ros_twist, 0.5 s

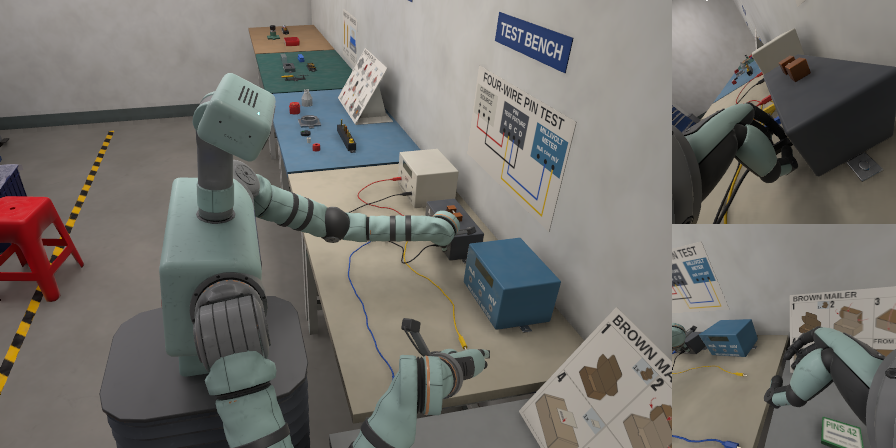R 419 -250 1055, 12 78 -61, 99 -15 0, 17, tips 14 19 90, 14 60 91, 6 37 62. L 650 349 851, 31 15 -94, 5 -99 -14, 2, tips 13 -28 89, 16 -47 92, 5 -38 52. Base. Camera 97 -833 1709, 16 84 -52, 98 -20 -1

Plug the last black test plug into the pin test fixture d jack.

right_twist: {linear: {x: 0.000, y: 0.001, z: 0.000}, angular: {x: 0.00, y: 0.00, z: 0.00}}
right_gripper: {position: 0.017}
right_thumb: {thumb_x: 0.000, thumb_y: 0.000, thumb_z: 0.000}
right_index: {index_x: 0.000, index_y: 0.000, index_z: 0.000}
right_middle: {middle_x: 0.000, middle_y: 0.000, middle_z: 0.000}
left_twist: {linear: {x: -0.014, y: -0.019, z: 0.027}, angular: {x: -0.02, y: 0.01, z: -0.11}}
left_gripper: {position: 0.005}
left_thumb: {thumb_x: -0.003, thumb_y: 0.013, thumb_z: 0.001}
left_index: {index_x: 0.001, index_y: -0.014, index_z: 0.003}
left_middle: {middle_x: 0.000, middle_y: 0.000, middle_z: -0.003}
cmd_vel: {linear: {x: 0.000, y: 0.000}, angular: {z: 0.002}}
